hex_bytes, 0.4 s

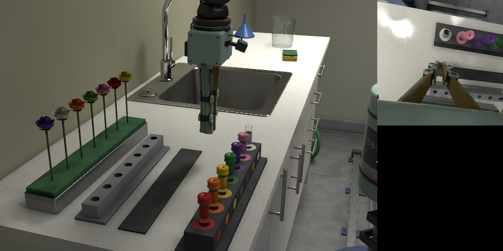R 48 459 1146, -2 100 0, -31 -1 -95, 12. Base. Camera 562, 0 38 93, 100 0 0

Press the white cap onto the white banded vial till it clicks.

BD08295C980680B822F62800800800
